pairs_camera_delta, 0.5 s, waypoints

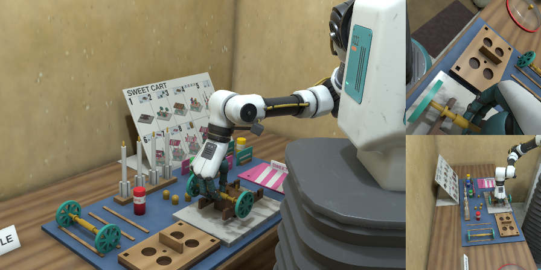R 39 145 1108, 19 80 57, -63 54 -55, 9, tips 15 34 124, 24 57 125, 6 58 125, -10 42 56, -22 42 51. Base. Camera 617, 3 -94 -34

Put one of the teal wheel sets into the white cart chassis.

position x=-3 y=+16 z=+5 rotation rx=+0.3 ry=+0.3 rz=+0.8 grip=-9 thumb thumb_x=+2 thumb_y=+12 thumb_z=-4 index index_x=-1 index_y=-6 index_z=-2 middle middle_x=-1 middle_y=-6 middle_z=-3 ring ring_x=+0 ring_y=+0 ring_z=+0 little little_x=+0 little_y=+0 little_z=+0 | base forward=+0 left=+0 turn_left=+0.0
